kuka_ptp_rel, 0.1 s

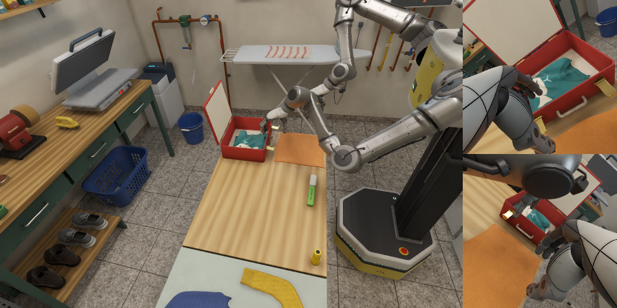R joints 111 38 -128 133 33 -58 135, 530 -22 199, 0 1 -100, 99 15 0, 55, tips 13 15 134, 25 86 136, 7 87 136, -11 87 131. L joints 44 22 -41 99 19 -94 57, 695 95 153, -5 -2 -100, -100 -8 5, 83, tips 11 -2 134, 25 -100 136, 6 -103 136, -11 -103 131. Torso joints 778. Base. Camera 518 1098 934, 29 -68 -67, -95 -31 -10

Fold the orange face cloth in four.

R: PTP_REL {A1 -2.29, A2 0.52, A3 0.37, A4 -0.79, A5 -1.94, A6 -0.83, A7 -0.19}
L: PTP_REL {A1 -1.66, A2 0.86, A3 0.14, A4 3.06, A5 -0.50, A6 -0.37, A7 0.02}
L: GRIP(65.1)
L: SET_thumb({thumb_x 0.5, thumb_y -3.4, thumb_z 0.1})
L: SET_index({index_x 0.0, index_y 3.4, index_z 0.0})
L: SET_middle({middle_x 0.0, middle_y 4.2, middle_z 0.3})
L: SET_ring({ring_x 0.0, ring_y 3.4, ring_z 0.0})
SET_torso({t1 -1.1})
